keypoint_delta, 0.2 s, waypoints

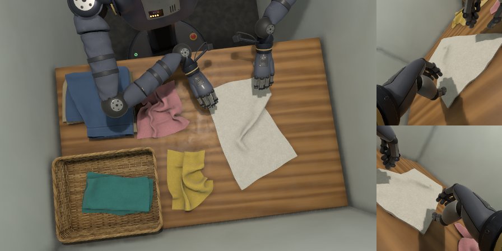R 96 1105 217, 31 86 -39, 42 -50 -76, 32, tips 15 24 124, 21 70 125, 4 70 125, -13 71 122, -28 73 109. L 288 1104 290, 16 95 -28, 6 27 96, 31, tips 15 -24 124, 21 -70 125, 4 -70 125, -13 -71 121, -28 -72 109. Base. Camera 1169, 0 100 10, 100 0 0

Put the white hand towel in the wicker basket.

R500500500497503505503497495t500496500i500504500m500504500r500504500l500504500 L500500500501501506500498494t500504500i500496500m500496500r500496500l500496500 B500500500
